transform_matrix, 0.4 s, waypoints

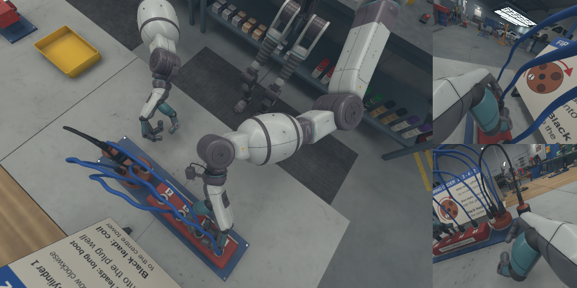R 877 -28 63, 24 77 -59, 95 -30 -1, 13, tips 24 34 133, 26 82 135, 9 54 93. L 1047 267 119, 79 -5 -62, -4 -100 3, 12, tips 24 -35 134, 26 -81 135, 9 -55 92. Base. Camera 994 231 719, -31 -16 -94, -64 77 8
right matrix: 0.182 0.953 0.240 0.877 0.561 -0.302 0.771 -0.028 0.807 -0.006 -0.590 0.063; gripper: 0.013; thumb: 0.024 0.034 0.133; index: 0.026 0.082 0.135; middle: 0.009 0.054 0.093
left matrix: 0.617 -0.039 0.786 1.047 -0.002 -0.999 -0.049 0.267 0.787 0.029 -0.616 0.119; gripper: 0.012; thumb: 0.024 -0.035 0.134; index: 0.026 -0.081 0.135; middle: 0.009 -0.055 0.092
base: 0.000 0.000 0.000

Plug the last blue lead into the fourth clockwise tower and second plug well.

right matrix: 0.183 0.953 0.240 0.877 0.561 -0.302 0.771 -0.028 0.807 -0.006 -0.590 0.062; thumb: 0.025 0.034 0.133; middle: 0.009 0.054 0.092
left matrix: 0.617 -0.040 0.786 1.047 -0.002 -0.999 -0.049 0.267 0.787 0.029 -0.617 0.117
